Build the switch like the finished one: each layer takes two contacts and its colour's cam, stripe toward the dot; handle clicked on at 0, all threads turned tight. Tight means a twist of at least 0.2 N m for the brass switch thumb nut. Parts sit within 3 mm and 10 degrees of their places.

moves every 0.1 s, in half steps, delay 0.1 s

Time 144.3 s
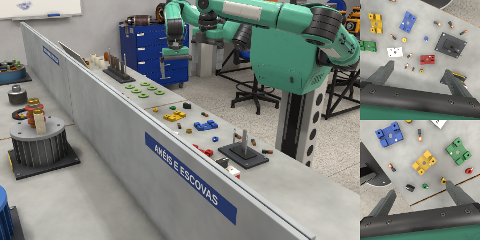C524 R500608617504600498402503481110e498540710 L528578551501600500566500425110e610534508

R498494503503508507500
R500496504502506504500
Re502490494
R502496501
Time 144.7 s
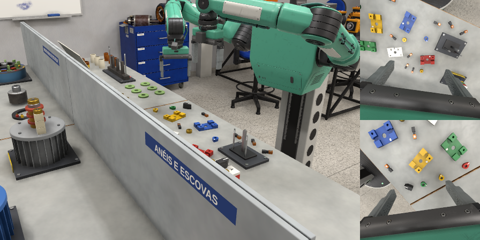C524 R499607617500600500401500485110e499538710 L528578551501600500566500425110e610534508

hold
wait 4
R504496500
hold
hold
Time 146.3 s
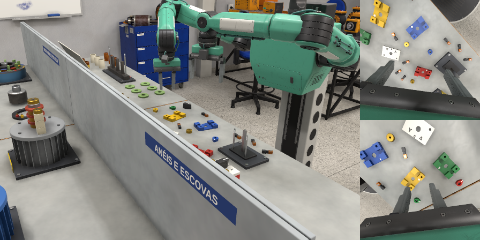C524 R487620595500600501401501486032e492540684 L530601566501600500593499464110e604540511

R461558417e488522401 L511604567501440503500
R474550445 L510608561499440502500
R488540471 L508610553500442500500
R496520488 L507608540502442501500
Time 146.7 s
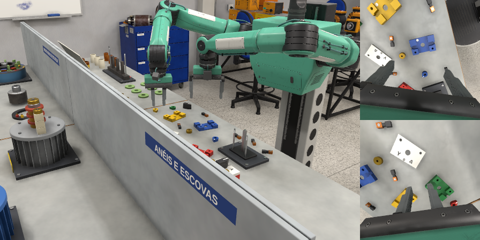C524 R481631582500600501401500486032e490545669 L531624579501600499600499507110e596548516

L507600526502446501500
R503498499 L507576512502462501500
L504548505499478502500
L502522501499490502500
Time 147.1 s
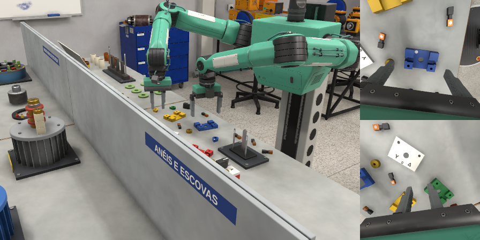C524 R481632581500600500401500486032e490545669 L532642583500600500593500536110e592556518

hold
L503498499
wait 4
L506496499
hold
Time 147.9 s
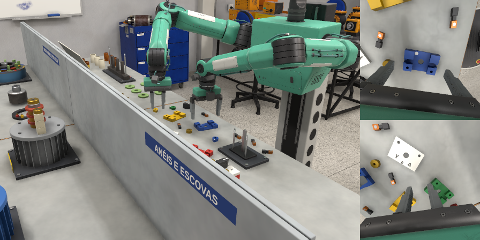C524 R480632582500600500401500486032e490545669 L532642583500600500593500537110e591556518

hold
hold
L503512499
L506528499
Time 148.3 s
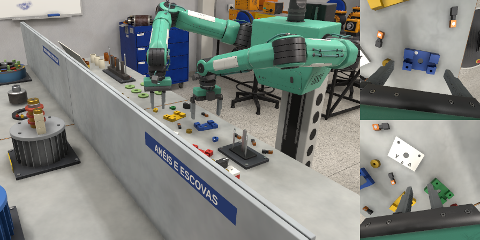C524 R480632582500600500401500486032e490545669 L533642583500600500593500537110e591557518

L506538499
L504538500502502501500
L503532499
L503522499500500500460
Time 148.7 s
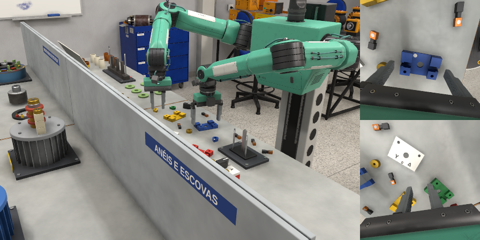C524 R480632582500600500401500486032e490545669 L533650583500600500593500536110e591562518

L503510499500500500460
L503502499500500500460
L503498499500500500460
R504496500 L503496499500500500490e498496503
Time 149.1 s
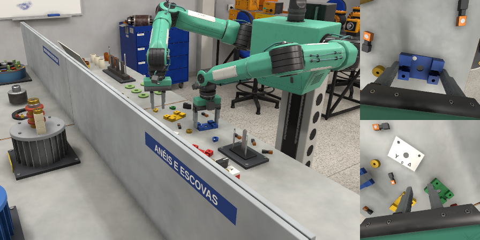C524 R481632582500600500401500486032e490545669 L533653583500600500593500536089e590563518

R513486501 L504480498500500500490
R526478505 L504460493500502500490
R553492510 L515438477500510500500
R578516515 L529426455500522500500
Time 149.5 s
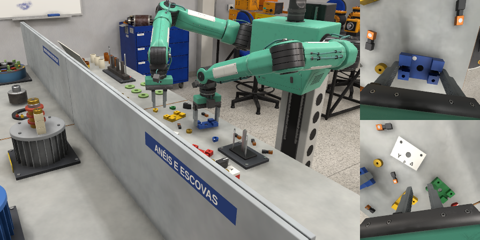C524 R484630582500600500401500486032e490543670 L534647582500600500594500535089e593558516

R586540518e500504493 L541428429500540500500
R581554514501500498500e498510484 L548436412500556500500
R557552511 L553446401498566499500
R530540505 L556454398498568499500
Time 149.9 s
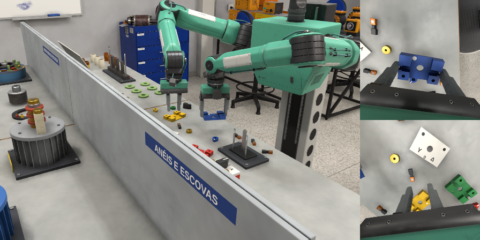C524 R501639586500600501401500486032e490545669 L542633566499600500600500503089e609551502

R512522503 L558458399499568497500e593488441
L555458400498568499500e596488448
L555458400498568499500e597494453
L555460400498566499500e595500459
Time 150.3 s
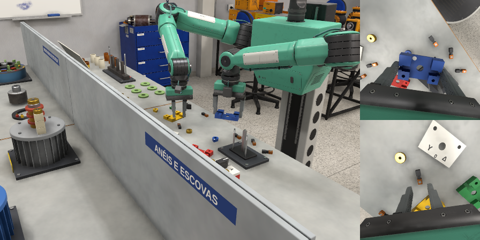C524 R503643586500600501401500486032e489546668 L554624544500600500588500453089e630548490

L552468405498564499500e591504466
L547480416498562499500e580512473
L534498441499546497500e551514483
L520510465499526497500e522512493
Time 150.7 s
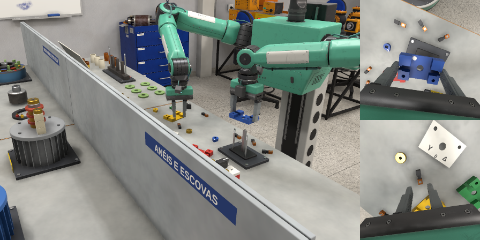C524 R503643586500600501401500486032e489546668 L564619525500600500559500419089e647550485

L509512487500512500500
hold
hold
hold
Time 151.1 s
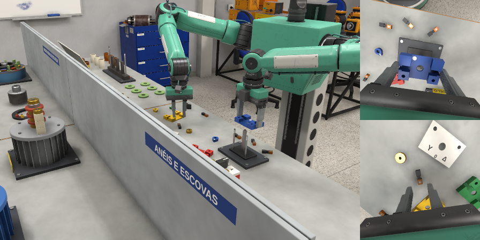C524 R503643586500600501401500486032e489546668 L565621522500600500552500415089e649551484

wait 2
R501498503 L499498502
hold
L501498503
hold
